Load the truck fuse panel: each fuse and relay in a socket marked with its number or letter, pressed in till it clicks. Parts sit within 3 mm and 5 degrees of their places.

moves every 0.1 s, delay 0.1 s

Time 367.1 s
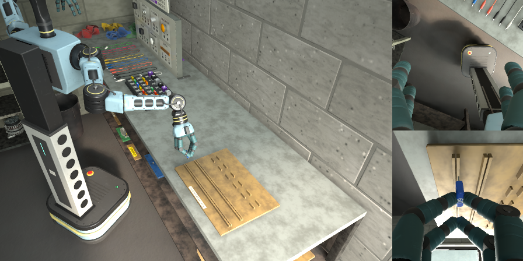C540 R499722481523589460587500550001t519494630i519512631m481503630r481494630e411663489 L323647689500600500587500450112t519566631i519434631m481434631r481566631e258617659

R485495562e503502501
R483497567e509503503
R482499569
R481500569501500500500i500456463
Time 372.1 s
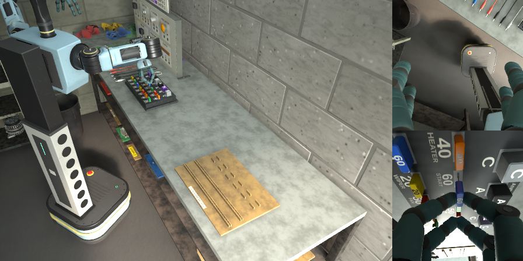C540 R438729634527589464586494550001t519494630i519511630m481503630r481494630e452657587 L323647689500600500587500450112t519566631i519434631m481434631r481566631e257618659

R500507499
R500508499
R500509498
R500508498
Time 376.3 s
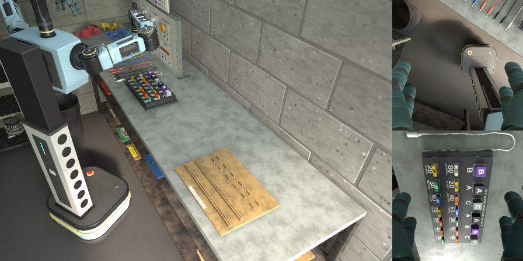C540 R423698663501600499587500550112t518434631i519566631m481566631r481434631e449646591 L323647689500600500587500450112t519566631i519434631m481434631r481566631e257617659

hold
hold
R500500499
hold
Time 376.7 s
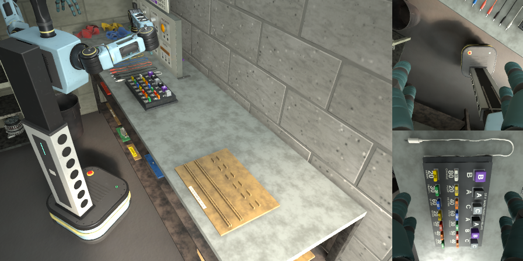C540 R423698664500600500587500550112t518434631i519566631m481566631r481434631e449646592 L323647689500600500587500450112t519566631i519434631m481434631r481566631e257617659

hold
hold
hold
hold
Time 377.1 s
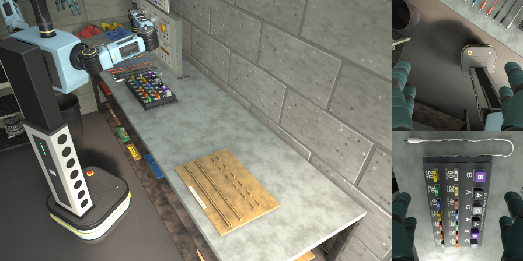C540 R423698664500600500587500550112t518434631i519566631m481566631r481434631e449646592 L323647689500600500587500450112t519566631i519434631m481434631r481566631e257617659

hold
hold
hold
hold
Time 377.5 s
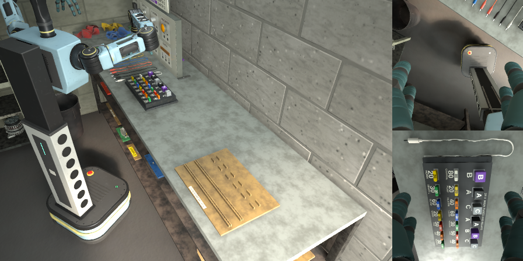C540 R423698664500600500587500550112t518434631i519566631m481566631r481434631e449646592 L323647689500600500587500450112t519566631i519434631m481434631r481566631e257617659

done
